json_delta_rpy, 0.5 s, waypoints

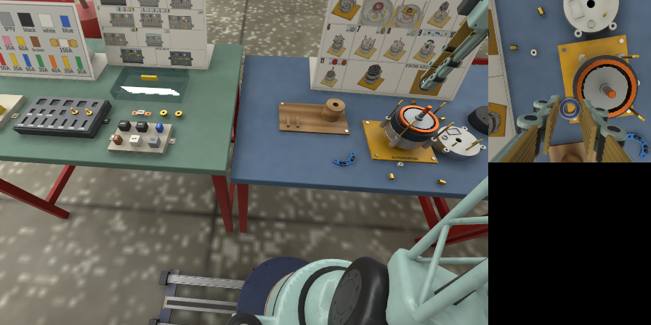R 647 -310 1020, 2 0 -100, -95 30 -2, 30. Base. Camera 49 215 1443, 53 3 -85, 7 -100 0

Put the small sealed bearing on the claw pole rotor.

{"arm": {"position": {"x": -70.8, "y": -3.1, "z": -14.2}, "rotation": {"roll": 0.5, "pitch": 1.0, "yaw": 1.8}, "grip": 0.12}, "base": {"forward": 0.0, "left": -0.1, "turn_left": 0.0}}
